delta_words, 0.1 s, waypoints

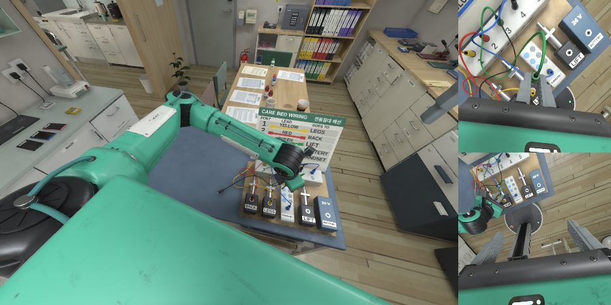R 380 157 173, 0 100 0, 91 0 -41, 110. L 229 541 272, 33 93 14, 37 0 -93, 13. Base. Head 24 52. Camera 744, 0 79 61, 100 0 0

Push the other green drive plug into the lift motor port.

R right 0 tipaway 0 L right 33 down 6 near 25 tipaway 4 ccw 5 tipright 8 close 12 B500500500 E499500
